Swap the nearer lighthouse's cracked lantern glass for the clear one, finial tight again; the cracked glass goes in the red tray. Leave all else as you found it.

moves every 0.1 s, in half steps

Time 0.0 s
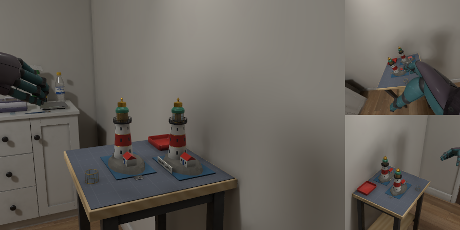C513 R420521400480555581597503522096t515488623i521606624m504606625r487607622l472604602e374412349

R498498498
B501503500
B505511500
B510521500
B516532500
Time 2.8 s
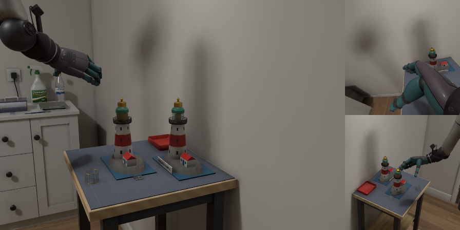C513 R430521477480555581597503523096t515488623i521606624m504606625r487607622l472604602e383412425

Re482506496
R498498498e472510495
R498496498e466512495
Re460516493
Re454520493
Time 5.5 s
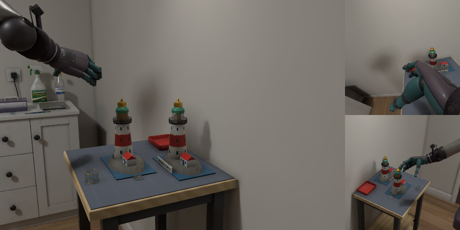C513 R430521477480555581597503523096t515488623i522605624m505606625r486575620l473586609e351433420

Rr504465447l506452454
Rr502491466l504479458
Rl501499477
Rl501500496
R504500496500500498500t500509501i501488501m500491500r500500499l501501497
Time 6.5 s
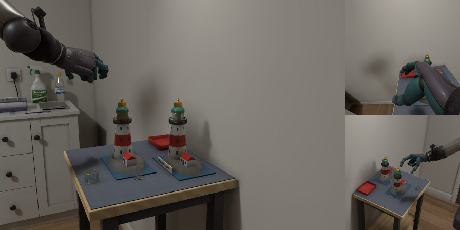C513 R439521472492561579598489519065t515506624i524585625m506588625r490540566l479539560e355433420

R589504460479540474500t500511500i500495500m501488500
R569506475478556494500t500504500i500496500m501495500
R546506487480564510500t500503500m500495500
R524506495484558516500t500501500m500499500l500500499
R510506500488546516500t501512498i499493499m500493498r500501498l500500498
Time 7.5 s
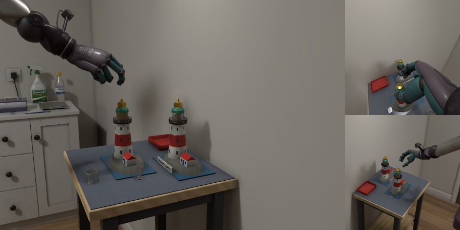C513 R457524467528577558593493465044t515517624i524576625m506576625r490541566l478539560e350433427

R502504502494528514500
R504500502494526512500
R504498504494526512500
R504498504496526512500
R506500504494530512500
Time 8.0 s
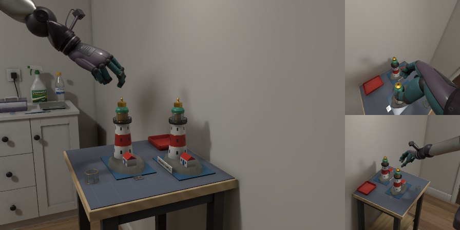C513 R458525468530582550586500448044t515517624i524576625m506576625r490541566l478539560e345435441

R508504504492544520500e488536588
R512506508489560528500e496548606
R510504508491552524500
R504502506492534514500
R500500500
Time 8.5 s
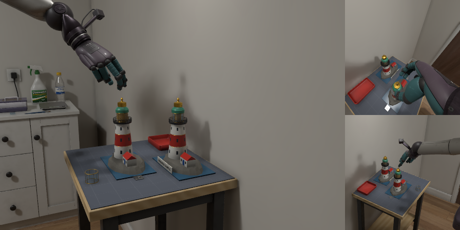C513 R460527469531588535565507425044t515517624i524576625m506576625r490541566l478539560e344442458

hold
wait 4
R498498496
R498498494
hold
hold
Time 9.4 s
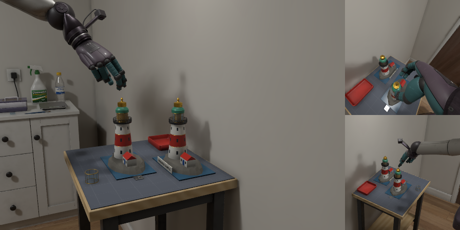C513 R459527468531589534564507423044t515517624i524576625m506576625r490541566l478539560e344443459

R498498496
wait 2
R500500498500506504500
R500500498498514508500
R504500500496526512500
R504502502494534516500
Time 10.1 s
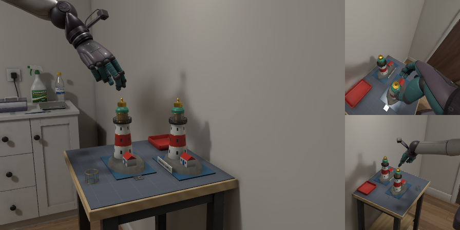C513 R460527468530590531559508419044t515517624i524576625m506576625r490541566l478539560e345444461

R508502502492546522500
R508504504491554526500
R510504504491564532500
R512506506489570534500
R512508504489572536500
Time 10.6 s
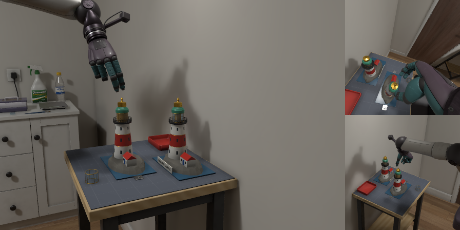C513 R461528469522596515523510403044t515517624i524576625m506576625r490541566l478539560e356455473

R512508504489570534500
R512508502491562532500
R510508502493554528500
R508510500494544522500
R506510498494534518500
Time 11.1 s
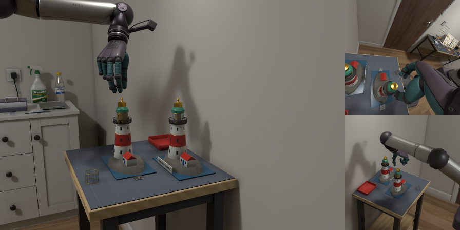C513 R463530469505600502479503402044t515517624i524576625m506576625r490541566l478539560e377471477

R502512498496522512500
R502512498
R500510498500506502500
hold
hold
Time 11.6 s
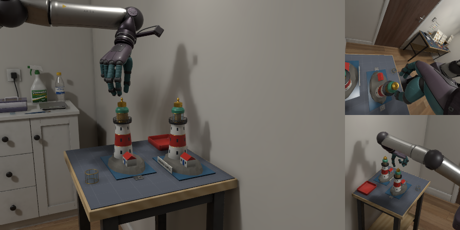C513 R464532469500600500469500405044t515517624i524576625m506576625r490541566l478539560e383476476

hold
hold
R500516498t500505500i500495500m500495500
R500532498
R500542498m500495500
R500538498t500503500
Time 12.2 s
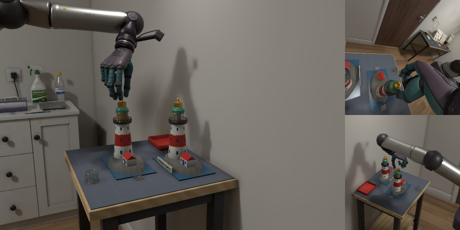C513 R464536469500600500469500405035t515522624i524572625m506572625r490541566l478539560e384477477

R500530498t501513497i499494499m500494498r500500498l501500498
R500524498t500504499i500497499m500497499r500500499l501500500
Rt501514497i499492499m500493498r500500498l500500498
Rt499494502i501503501m500503501r500500501l500500501
R498502496t499493502
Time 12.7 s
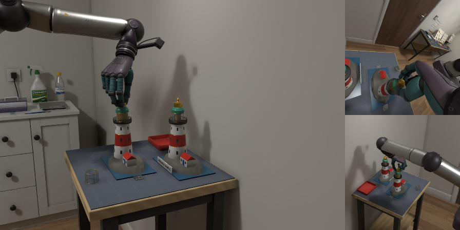C513 R464541470500600500469500405021t516529623i523566625m506566624r490540565l479539558e384478477

Rt499493502i501498501m500503502
Rt500498500i500495500m500501500
hold
Ri500494500m500501500
Ri500495500
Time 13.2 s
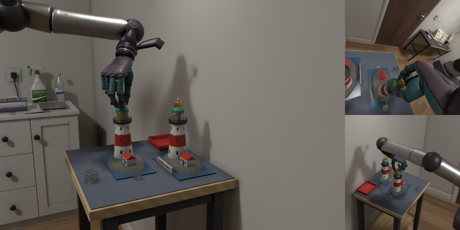C513 R464541470500600500469500405028t515524624i524563625m506570625r490540566l479539560e384478478

Ri500495500
Rt500501500i500499500
Rt501513497i499493497m500494498r500500499l500500499
Rt502525493i498488495m499488496r500500497l501500497
Rt503532488i497484493m499484494
Rt502521493i497487495m499493497r500500497
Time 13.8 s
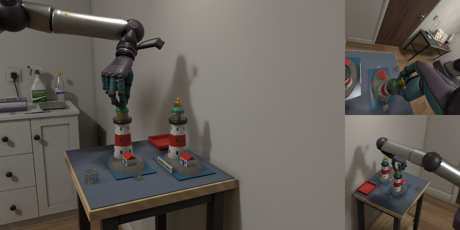C513 R464541470500600500469500405016t515530623i524559625m506563623r490540564l479539557e384479478

Rt503522492i497485495m500492498r500500497l501500497
Rt503525491i496483494m500491497
Rt504529488i496482493m500489496r500500497
Rr500500497l500500498
Rl500500498
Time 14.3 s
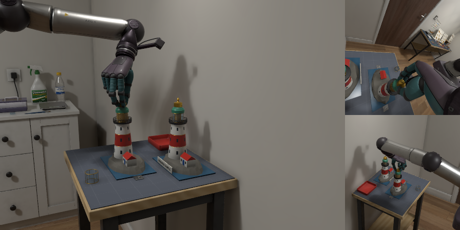C513 R464541470501600500469500405016t515530623i523559625m506563624r490540560l479539554e384478478

Rr500501497l500501498
R496498498500496502500
R498498500500488502500
R498498502500482500500
R498498502500478500500t503529488r499501499l500501499
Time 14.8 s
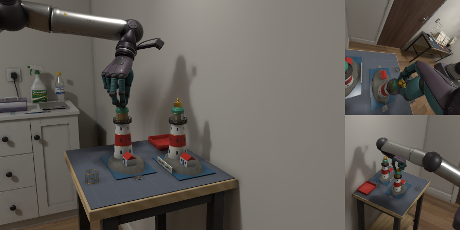C513 R464541470500600500475500403015t515531623i523559625m505563624r490541557l479540552e383478478

R496498502500476500500
R496498502500474500500
R496498502502474500500t502528488r500502499l500501500
R496498502502474500500
R496498502502474500500
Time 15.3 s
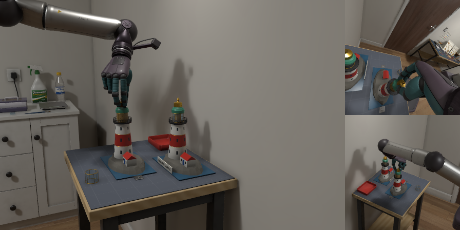C513 R464541470500600500490500400015t517531623i523559625m505563624r490543556l478542551e379475479

R496498502500474500500
R496498502500472500500t499527489i497481492
R496498502500472500500
R496498500502472500500
R494498502502474500500t497526489
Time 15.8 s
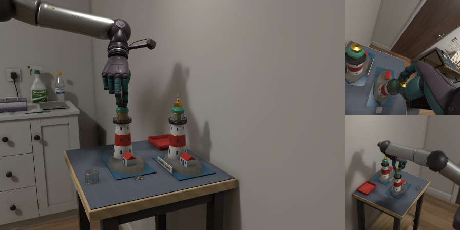C513 R464541470500600500510500400014t519532623i522560626m505562624r490543556l478542551e374471479

R494498502502474500500
R494498502500474500500t495526489
R494498502500472500500
R494498502500472500500t493525489
R494498502502472500500
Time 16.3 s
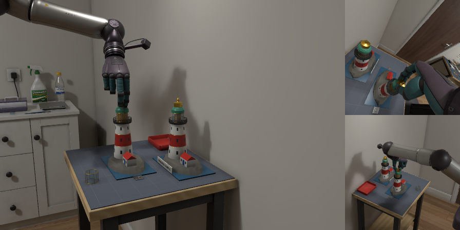C513 R464541470500600500526499404014t521533623i522560626m505562624r490543556l478542551e370468479

R494498502502472500500t491525489
R494498502502472500500
R494498502500472500500t489525489i499479491
R494498502500472500500
R490498500500474502500t488523490i498483493m500489495
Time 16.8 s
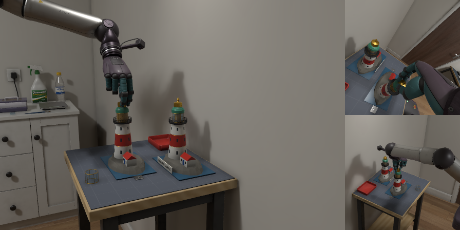C513 R465541471501600500543499410008t519536622i525552623m505564624r490543556l478542551e366464477

R488498496500478502500t488522490i497491496m500487494
Ri497494498m500485493
hold
Rt487520490i497491496
R490498494
hold
Rt494514494i498493497m501488494
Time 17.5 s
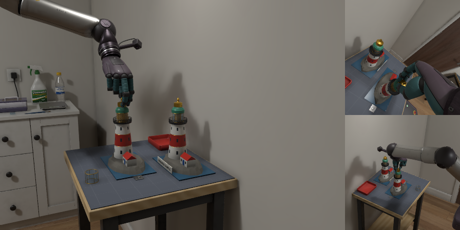C513 R465541471500600500550500413008t519536622i524554624m505565624r490543556l478542551e365462476

Rt496505498i499498499m501496498
Rt500499500i500501500m500501500
Rt499497500i500503500m499503500
Rt498495500i500504500m499504500
Rt496490501i501512500m500507500r500498503l501498502
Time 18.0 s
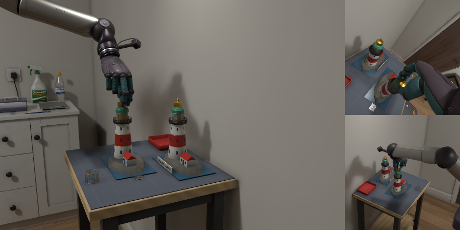C513 R464541471500600500550500414017t520532622i525560625m504569624r490543556l478542551e364462476

R494500492500500500500t496490502i500513500m501507501r500499503l501497503
Rt496493502i499512500m502503501r500498506l501498506
R500498498502504500500i498505500m501498501r500499503l500499505
R500498498500528500500i498500500m501496500
R500498496500556500500i499497501r500500502l500500503
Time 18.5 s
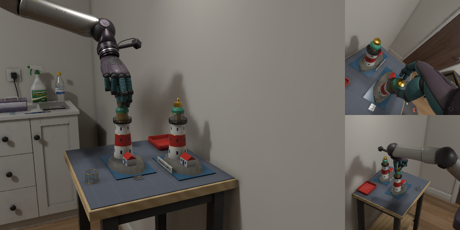C513 R463541470500600500544500410033t515524625i524572625m506572625r490541561l478539557e365462476

R500498494500586500500
R500500494500604500500m500499500r500500502
R500500494500608500500r500500502
R500500494500596502500r500500502
R498500494500566502500
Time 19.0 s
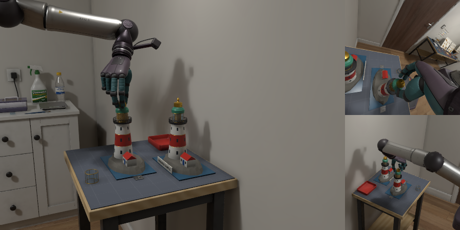C513 R464541470501600500480500402031t515524625i524570626m506570625r490541565l479539559e379475479

R498498494502536502500r500499501
Rr500499501
R498498498
R498500498500502500500
hold
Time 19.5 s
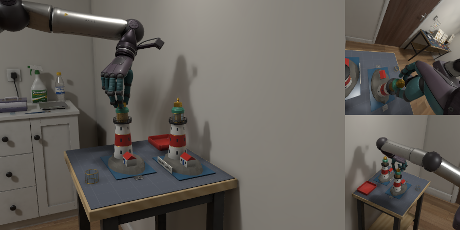C513 R464541470500600500470500405031t515524625i524570626m506570625r490540566l479539559e384478477

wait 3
R500498496
Rt500505500i500493500m500495500
hold
Rt500505500i500493500m500495500
Rt500505500i500493499m500495500
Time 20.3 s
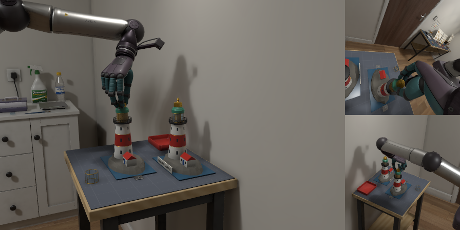C513 R464541470500600500469500405022t515528625i524563626m506566625r490540566l479539559e384478477

Rt499500500i500493500m500495500
Ri500498500m500495500
Rt500509498i499496499m500498499
Rt502523493i498491496m500493496r500501498l500500498
Rt504533488i497486494m499488494r500500497l501500497
